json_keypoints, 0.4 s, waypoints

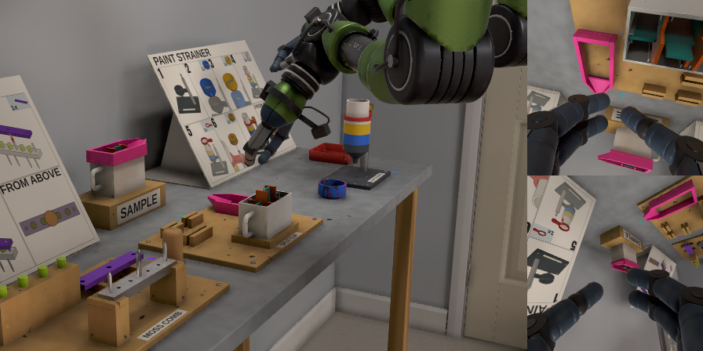R 606 -284 249, 39 69 -61, -87 49 0, 22, tips 0 -20 145, 12 19 147, -12 19 146. L 503 -23 134, 55 -12 -83, -4 98 -17, 10, tips 0 14 145, 12 -13 147, -12 -13 146. Camera -154 1020 435, 50 -82 -26, -85 -53 1
{"right": {"points": [558.8, -366.5, 322.1, 623.9, -294.1, 248.9, 587.5, -273.6, 248.8], "thumb": [0.0, -19.8, 145.3], "index": [11.5, 18.9, 146.7], "middle": [-11.5, 19.1, 146.5]}, "left": {"points": [436.7, -8.7, 232.7, 502.2, -8.1, 131.0, 503.4, -37.7, 136.1], "thumb": [0.0, 13.8, 144.7], "index": [11.5, -13.4, 146.8], "middle": [-11.5, -13.4, 146.4]}}

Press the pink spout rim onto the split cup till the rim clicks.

{"right": {"points": [560.3, -369.0, 323.9, 625.1, -297.1, 249.9, 588.6, -276.4, 250.0], "thumb": [0.0, -20.0, 145.3], "index": [11.5, 19.4, 146.1], "middle": [-11.5, 19.8, 146.5]}, "left": {"points": [491.7, -77.4, 175.9, 546.7, -57.5, 69.9, 549.4, -89.2, 70.1], "thumb": [0.0, 14.3, 144.9], "index": [11.5, -13.9, 147.0], "middle": [-11.5, -13.4, 146.6]}}
